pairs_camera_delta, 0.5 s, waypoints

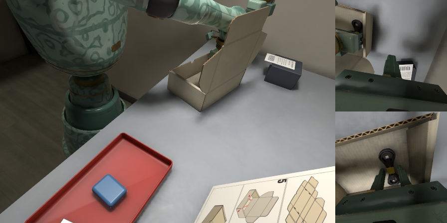R 191 -129 773, -6 75 66, 72 -43 55, 33. L 316 -292 761, -6 75 66, 72 -43 55, 0. Base. Camera 1263, 10 -72 -69

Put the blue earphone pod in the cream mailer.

R: position x=-12 y=-58 z=-75 rotation rx=-0.3 ry=-0.1 rz=+0.0 grip=+31 | L: position x=-1 y=+0 z=+0 grip=+1 | base forward=+0 left=+0 turn_left=+0.0
